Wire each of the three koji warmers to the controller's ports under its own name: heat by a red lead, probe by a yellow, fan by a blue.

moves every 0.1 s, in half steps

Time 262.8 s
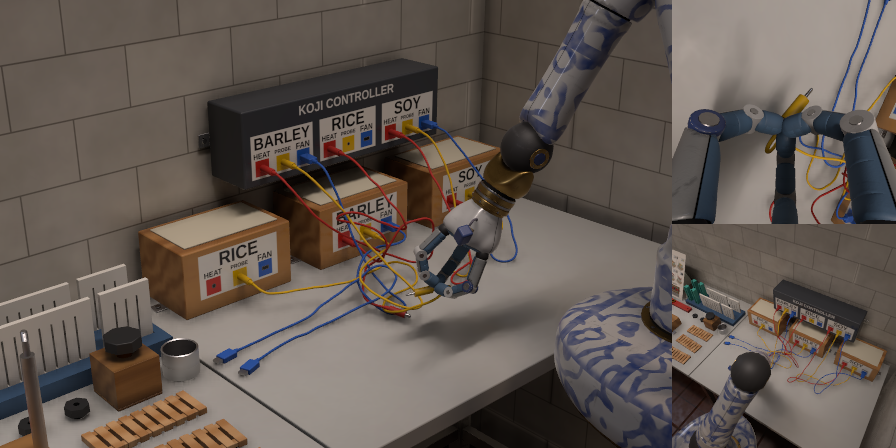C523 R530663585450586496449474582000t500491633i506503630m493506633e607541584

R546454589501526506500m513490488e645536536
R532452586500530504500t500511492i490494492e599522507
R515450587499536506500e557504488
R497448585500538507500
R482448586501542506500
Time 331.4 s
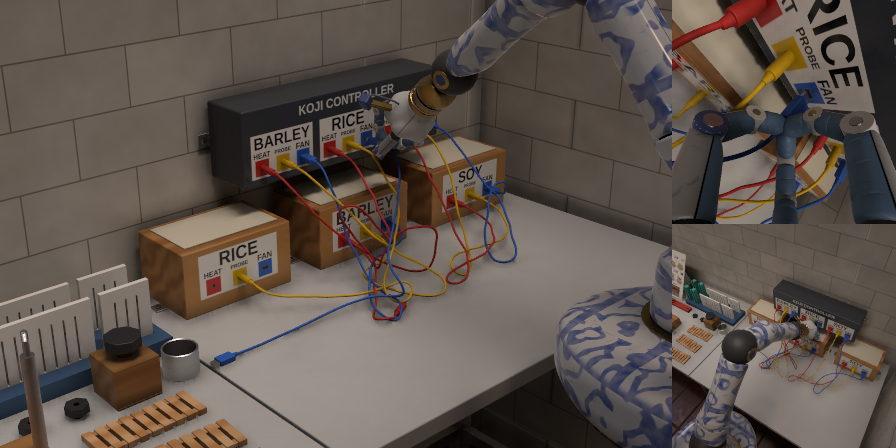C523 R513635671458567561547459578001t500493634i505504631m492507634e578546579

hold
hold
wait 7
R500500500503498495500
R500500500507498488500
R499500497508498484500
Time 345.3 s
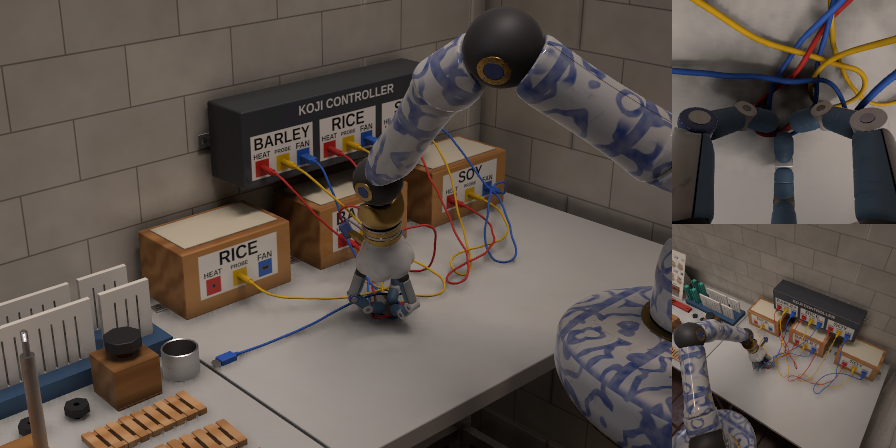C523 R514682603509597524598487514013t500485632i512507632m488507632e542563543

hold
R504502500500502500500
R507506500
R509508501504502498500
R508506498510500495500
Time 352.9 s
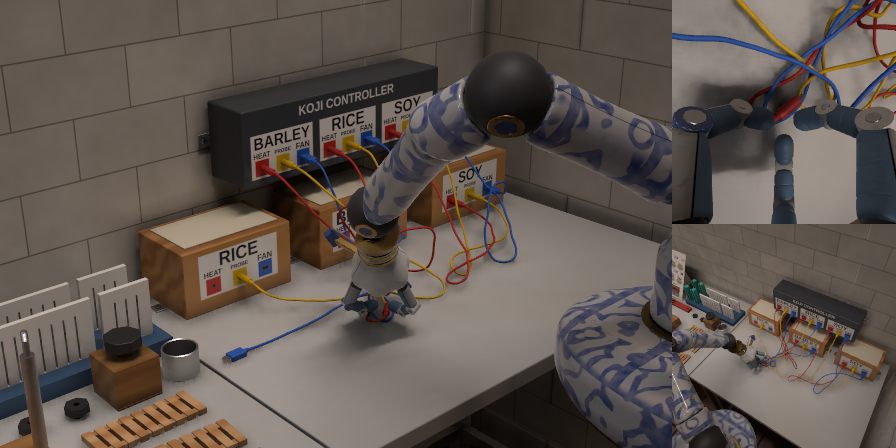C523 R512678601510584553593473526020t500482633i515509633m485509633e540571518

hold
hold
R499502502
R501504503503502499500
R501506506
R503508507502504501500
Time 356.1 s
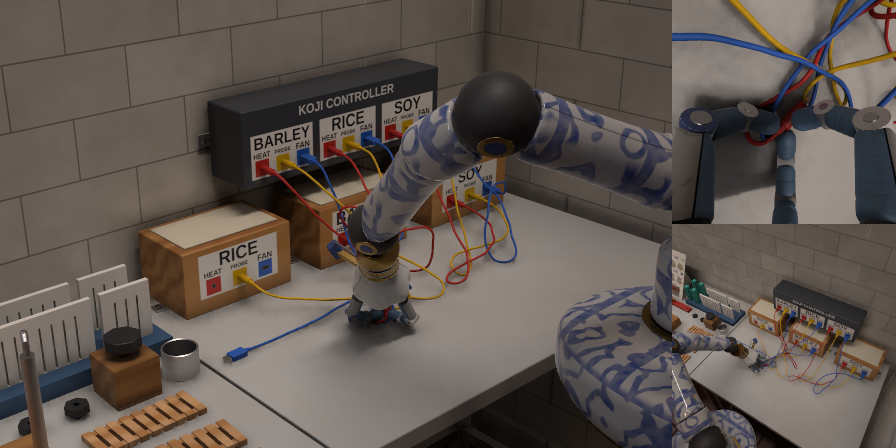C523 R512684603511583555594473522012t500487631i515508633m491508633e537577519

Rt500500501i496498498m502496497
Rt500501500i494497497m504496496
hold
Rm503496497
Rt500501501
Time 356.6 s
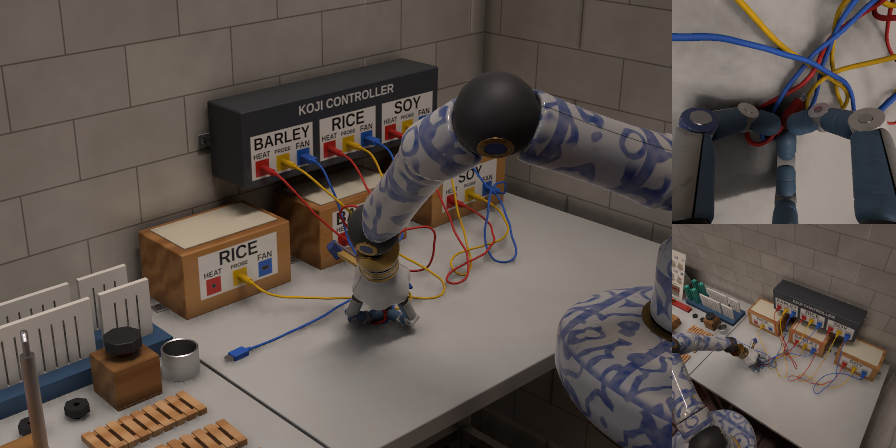C523 R512684603511583555594473523008t500488630i510506630m492507632e537577518

hold
hold
hold
R503508502500500496500
R505506503m503496498
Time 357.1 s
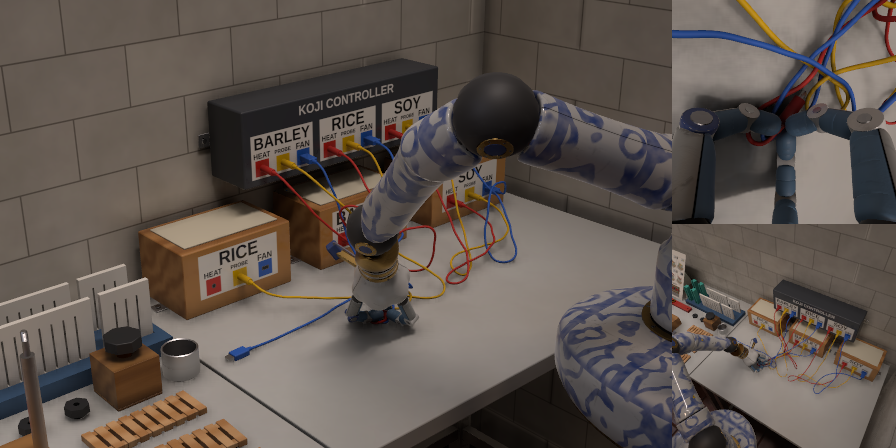C523 R512684603511583555593472523006t500488630i509505629m492507632e537577518

R505502503t500501501
R503494502
R502486497t500502500i498499500m504496497
R500476493t500503499i498499499
R498466492t500504498i497498499m505496496
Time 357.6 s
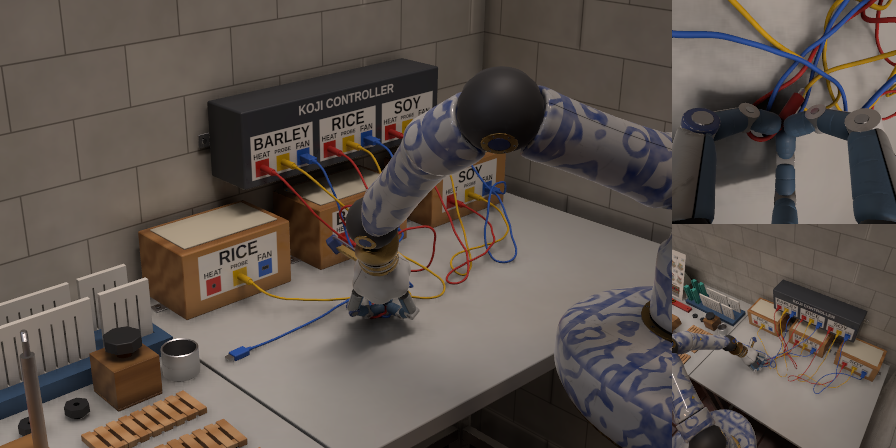C523 R513680602512583555593471523004t500488631i508504629m493506632e538575517

R498464492t500503499i499500500m503496498
R499476494
Rt500503499i498499500m505495497
Ri499500500m504496497
hold
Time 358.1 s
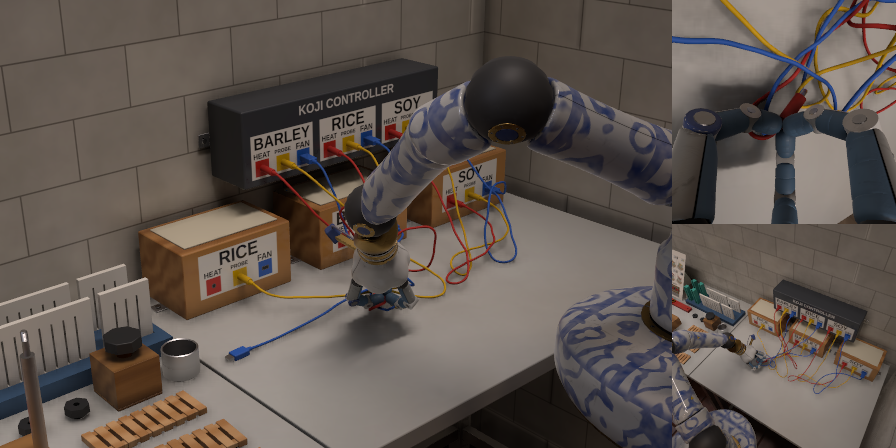C523 R512676601512582555593471523003t500489632i507504630m493505632e540572516

Ri498500499
R498498499501494498500
R496496495501484498500
R491492492502474501500
R489492491502468501500
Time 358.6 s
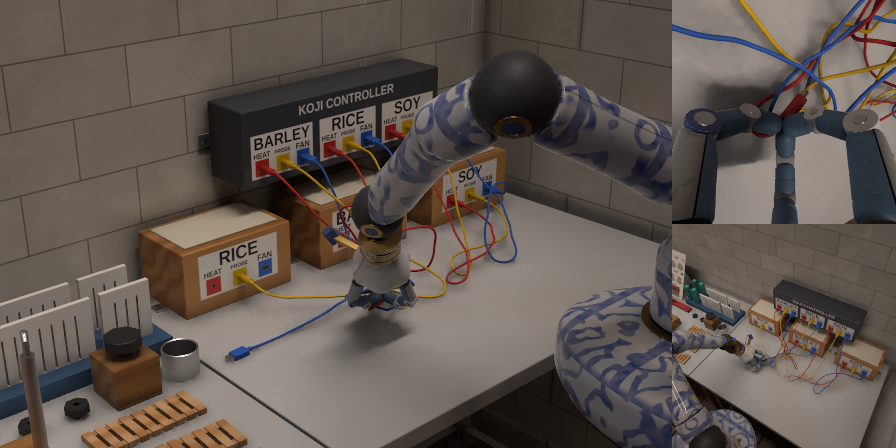C523 R511675601505582557589470535002t500489632i507504630m493505632e541570515

R488490493502466501500t500504498i498499499m505496496
R488490493500464500500t500505497i497498498m506495495
R486490492500464500500t500506497i496498498m507494495
R486490492502464501500i495498497m508494493
R484490492501464503500m508494494
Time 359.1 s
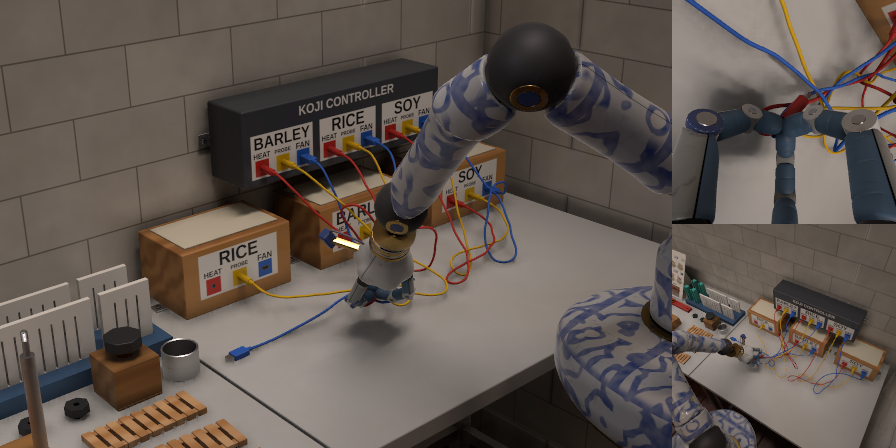C523 R507673599488581557575470559002t500490632i507503630m493506633e546563517

R481492493501464503500
R478490494502466501500t500506496i495498497m509493493
R474490493502466501500m508493494
R470490495502464501500
R465490495502464501500m509493493
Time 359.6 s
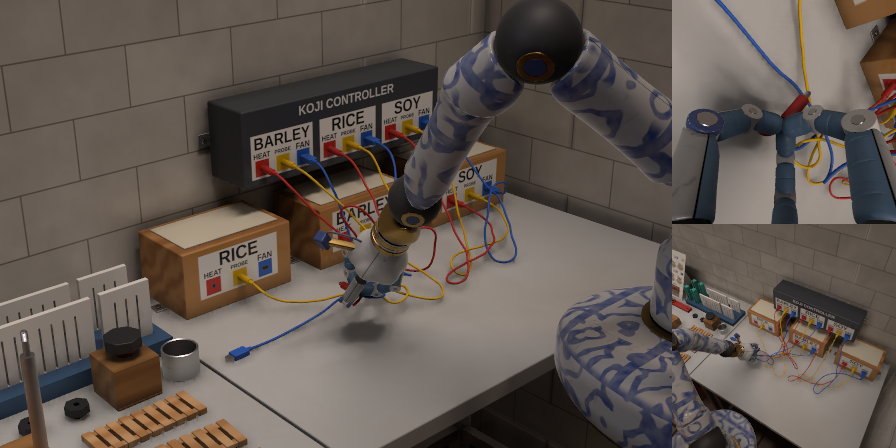C523 R499670597468580550550469581001t500490632i507503630m493506633e548557523

R461490495501464503500t500507495i494497496m510492492
R458490495501464503500t500506496i495498497m509493493
R457490497501464503500t500507495i494497496m510492492
R458490495501466503500t500508495i493497495m511492491
R467492496499472502500i492496494m511492490
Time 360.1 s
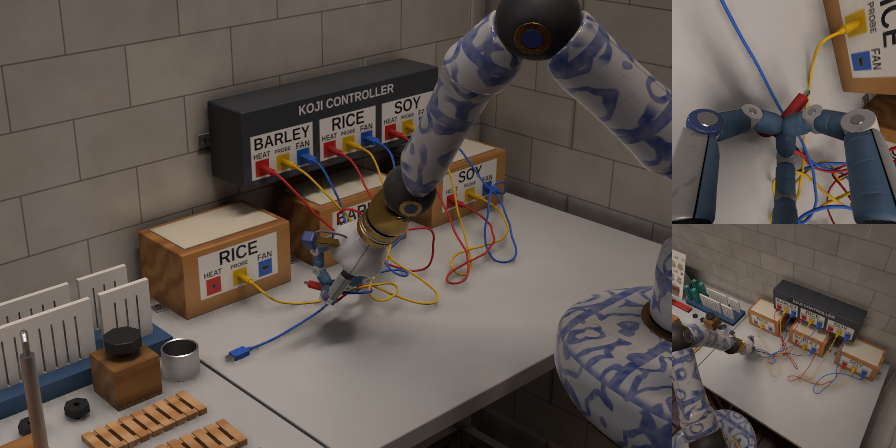C523 R489668595453579539525469592001t500490633i507503630m494506633e550553535

R475492499499480502500i492497495
R487496499500488500500i494497496m510492492
Rt500506496i495498497m508493493
hold
hold
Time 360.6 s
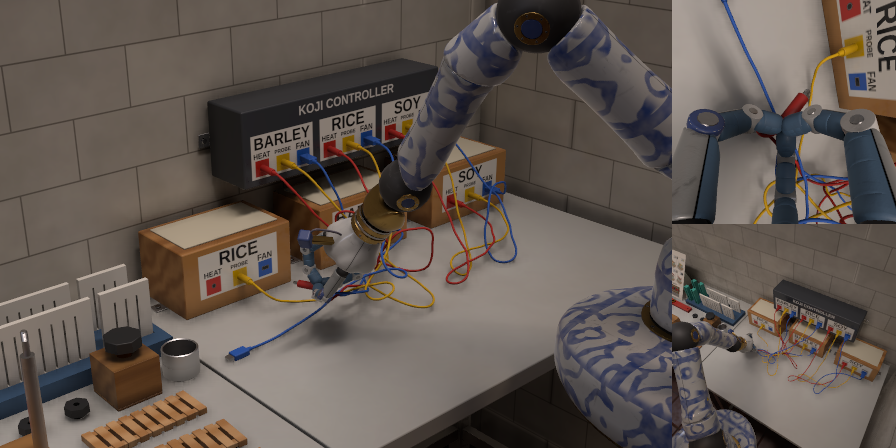C523 R485667595450579535516469594001t500490633i506503630m494506633e552552540

R497474501500504500500t500507495i494497496m510492492
R490448501500508500500i493497496m510492491
R464430494499518502500
R433426487499532502500t500508495
R407442475502544501500t500509494i492497494m512491490e468532433
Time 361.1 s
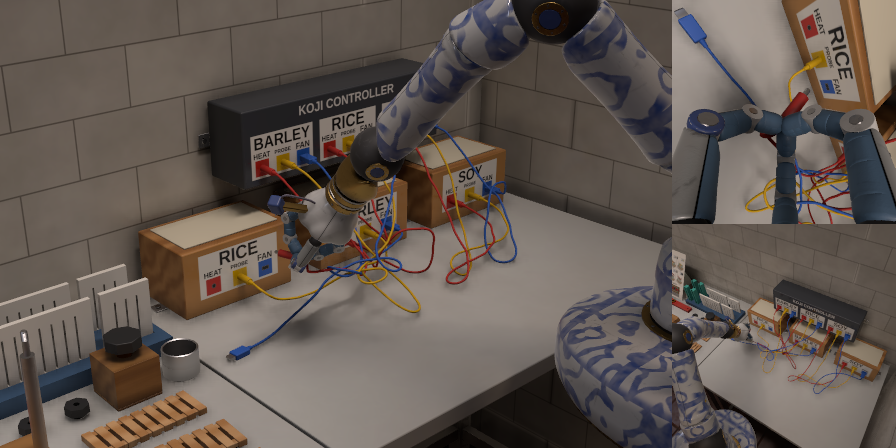C523 R476653593456579542532470590001t500491633i506502630m494506634e555549536

R399468470502550501500t500510493i491496493m513490488e444564435
R409518488502540501500t500511492i489495492m514489487
R426568513502526501500
R444596534502514501500
R456600541
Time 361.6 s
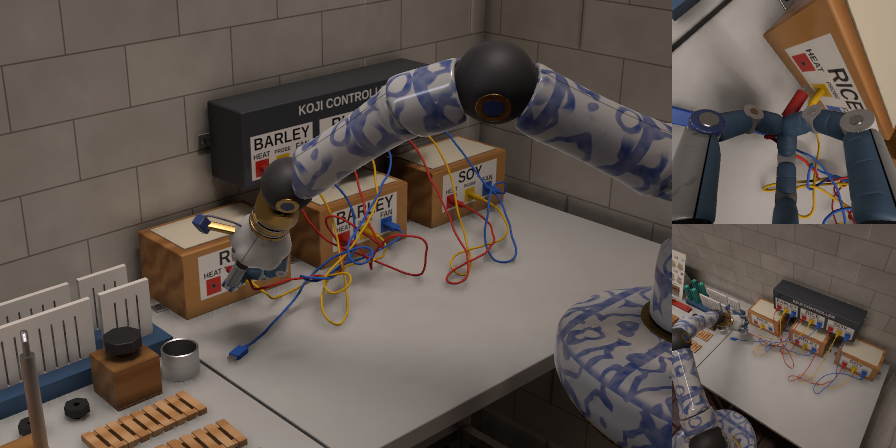C523 R456665595469579553554469578000t500491633i506503631m494506634e538570530

R468580537
R477556530499500502500
R487528518
Rt500509494i491496494m512490489
Rt500508495i493497495m511491491
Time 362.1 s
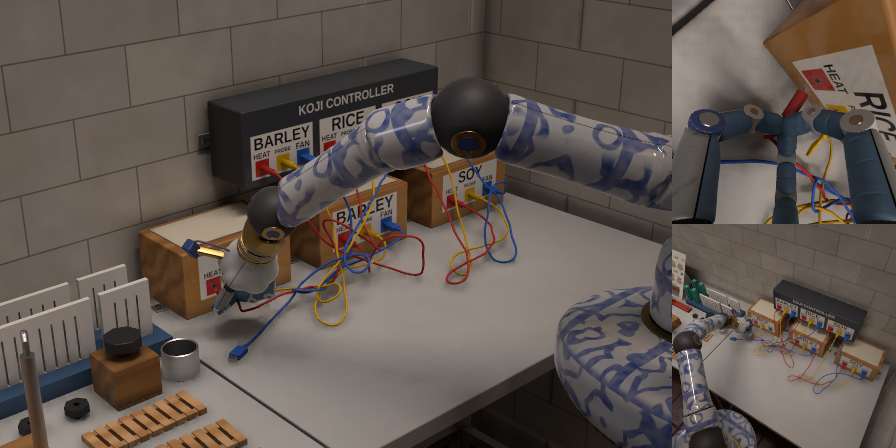C523 R451675601469579553555469578000t500491633i506503631m494506634e532583536

hold
Ri492497495
R498500503500504500500
R497498505499510502500
R496498507497512501500
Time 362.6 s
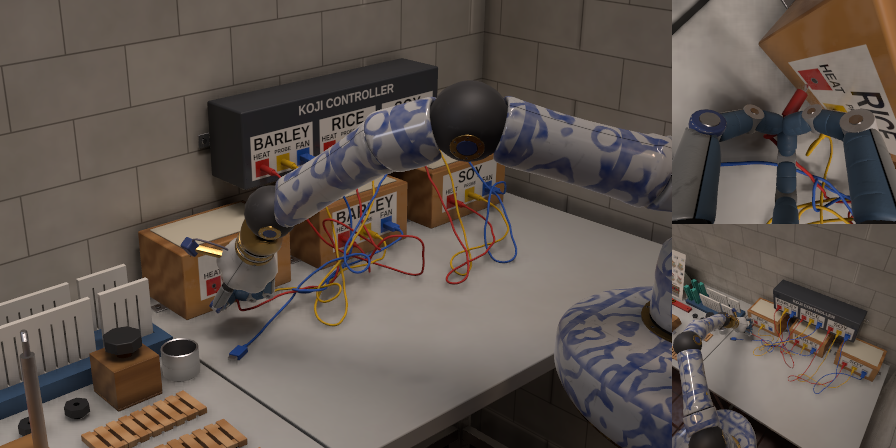C523 R451674601471579554558470575000t500491633i506503631m494507634e532584536

R496498507498512499500
R495500509
R494500510
R493500512
R492500509
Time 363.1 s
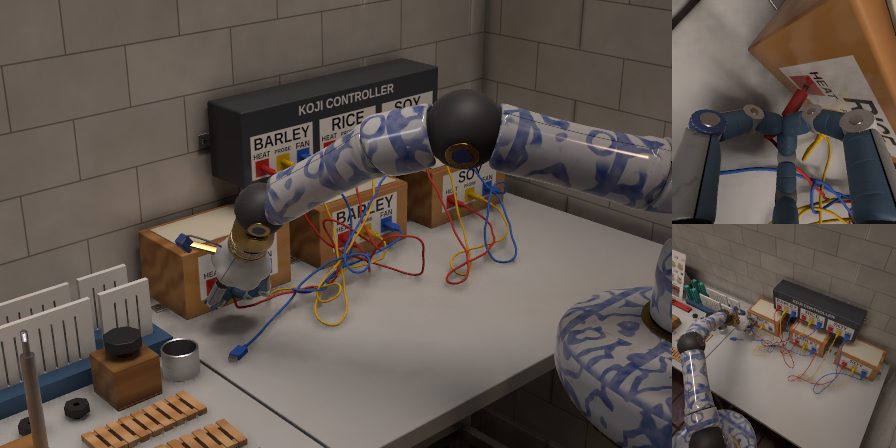C523 R450674604474579555561470573000t500491633i506503631m494507634e531587538

R494500506t500509494i491496494m512490489
Rt500510493i490495493m513489488
Rt500511492i489495491m514489486
Ri488494491m515488486
hold
R495498504507500507500
R494498506513500513500
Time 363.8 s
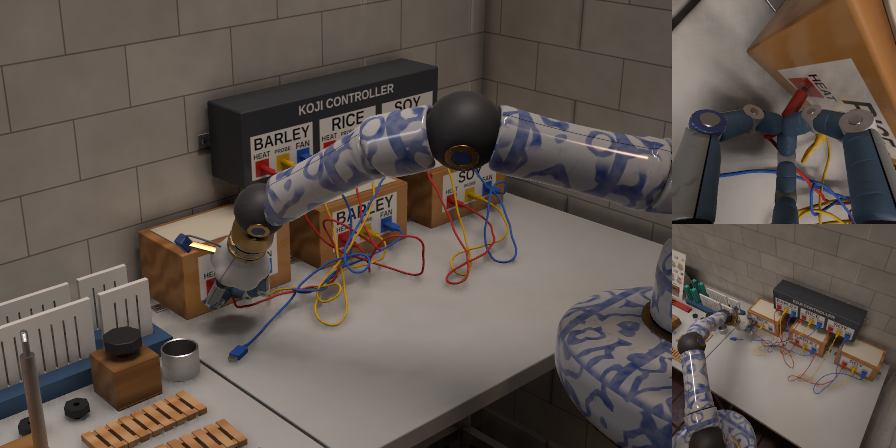C523 R449674604472578556562470573000t500491633i506502631m494506634e531588537

R494500506518500516500
R493500507517500515500
R491498511511500509500
R491496515
R489498517
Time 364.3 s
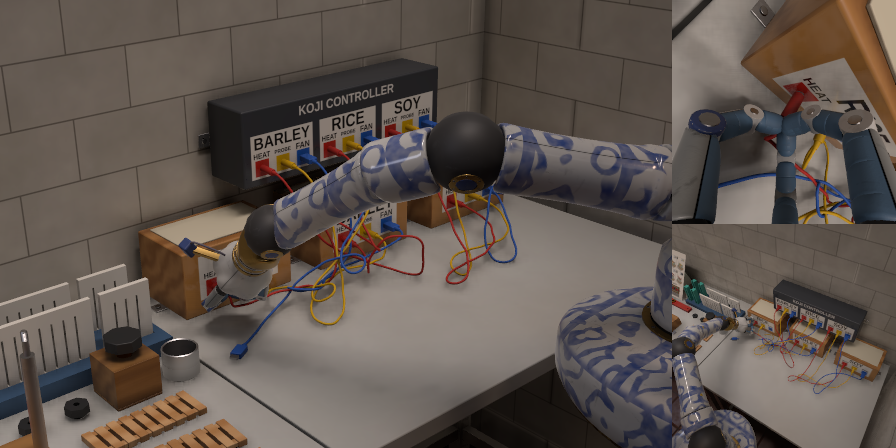C523 R448674605466569564565468569000t500491633i506502631m494506634e530591529

R491500515
R488500516
R486500519
R485500521
R484502523
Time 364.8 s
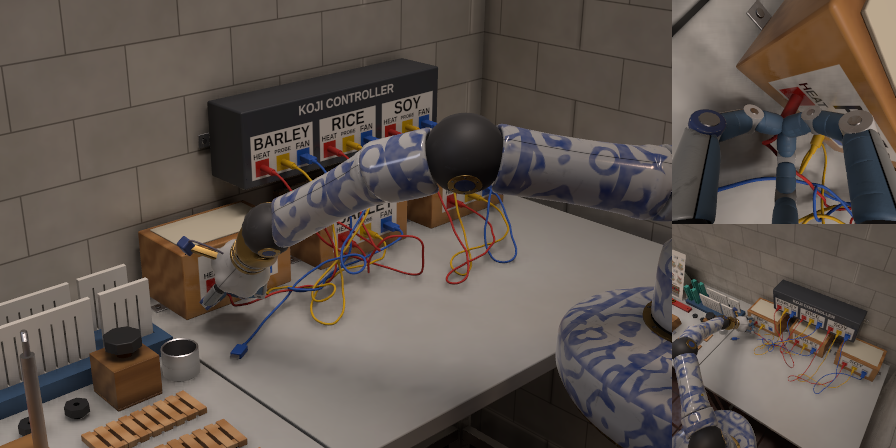C523 R447674606466569564565468569001t500491633i505503631m493507635e530592530

R483502524
R499502502500500500500
R502502501
hold
hold
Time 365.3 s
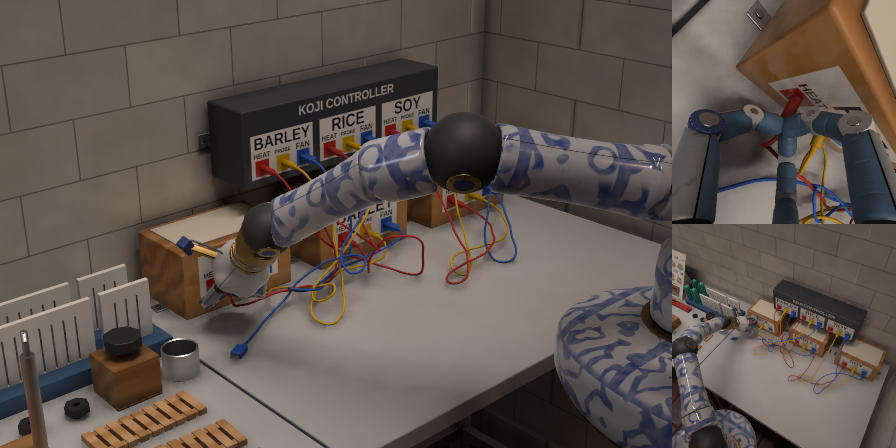C523 R447674606466569564565468569001t500491632i505503631m493508635e530592530

hold
hold
R502500504502500501500
R504500500
hold
R503500499t500510494i491495493m514488487
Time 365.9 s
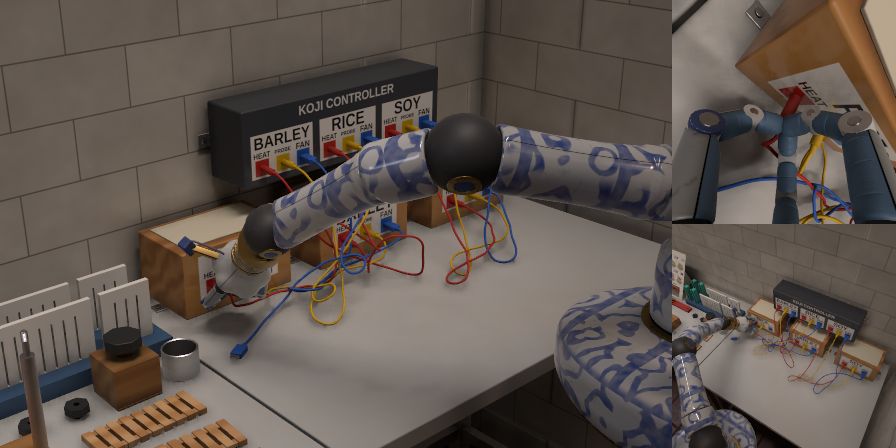C523 R448674606465568564565468569000t500491633i505503631m494508635e530592529

Rt500508495i493496494m512489489
hold
Rm512490489
R501500498t500505496i496498496m508492491
Rt500499498i502502499m500497495
R501500498t500495499i506504501m494500497
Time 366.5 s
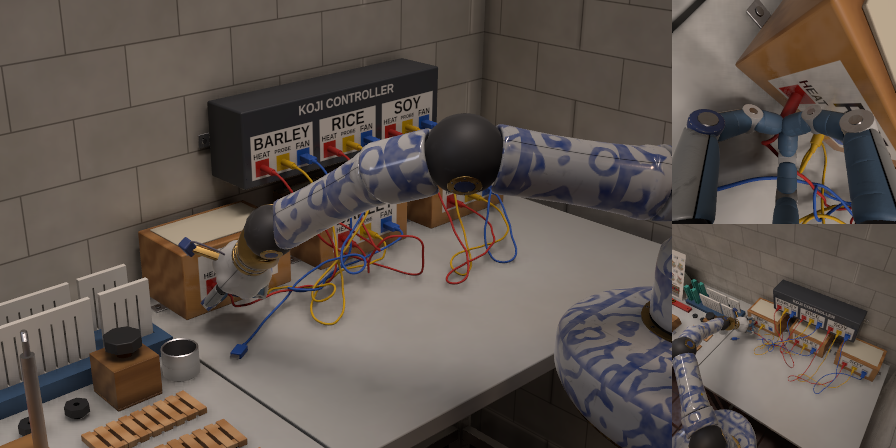C523 R448674606466568564565468569002t500490632i506503630m494508634e530592529

Rt500495500i507505502m493500498
Ri505504502m493500500
Rm494500500
hold
hold
hold
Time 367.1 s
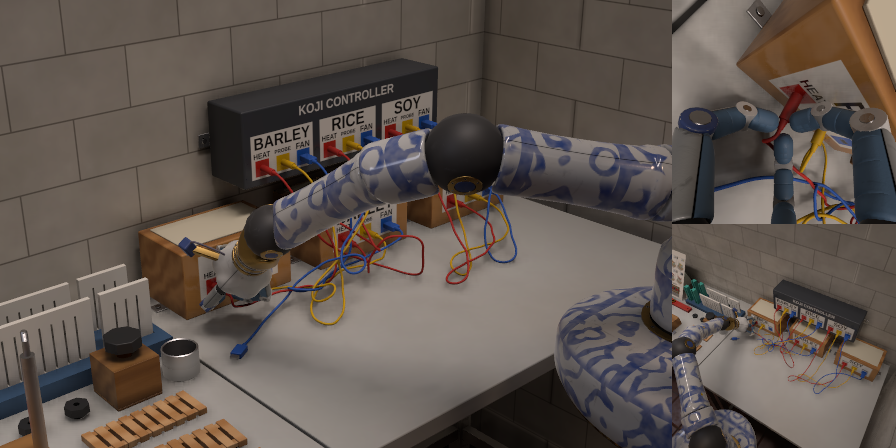C523 R448674606466568564565468569014t500486633i512507633m485508632e530592529

R501500498
hold
Rm501499501
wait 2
Rm502499500
R503498499t500497500i503501500m499501500
R515488483500496500500i503502500m498502500
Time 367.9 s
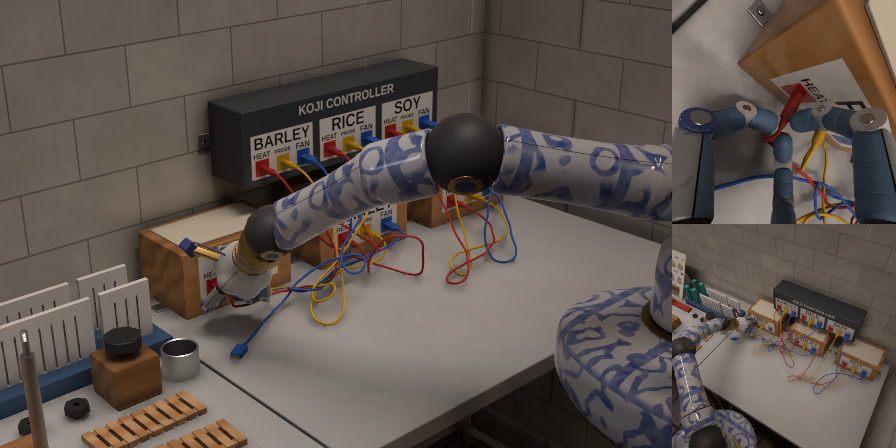C523 R448674605466568564565468569014t500486633i512507633m486507633e530591528

R528474466498490499500t500497500
R542462448495478497500
R546462444491464492500i501500500m500501500
R535474456486454489500
R518486471483446485500
